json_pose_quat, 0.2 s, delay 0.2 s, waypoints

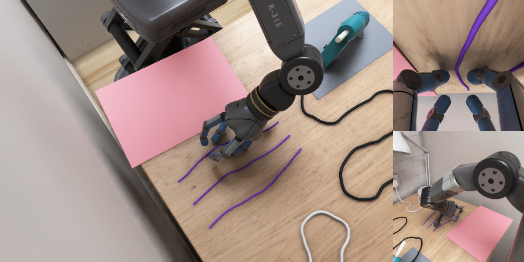R 143 476 905, 66 -4 -75, 58 67 47, 31, tips 0 -23 123, 22 0 123, 0 22 123, -22 0 123. Camera 271 598 1515, -18 -26 -95, -82 57 0
{"arm": {"position": [0.143, 0.476, 0.905], "rotation": [0.328, 0.387, 0.852, 0.126], "gripper": 0.031, "thumb": [0.000, -0.023, 0.123], "index": [0.022, 0.000, 0.123], "middle": [0.000, 0.022, 0.123], "ring": [-0.022, 0.000, 0.123]}}

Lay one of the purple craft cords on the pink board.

{"arm": {"position": [0.143, 0.476, 0.899], "rotation": [0.326, 0.387, 0.854, 0.122], "gripper": 0.032}}
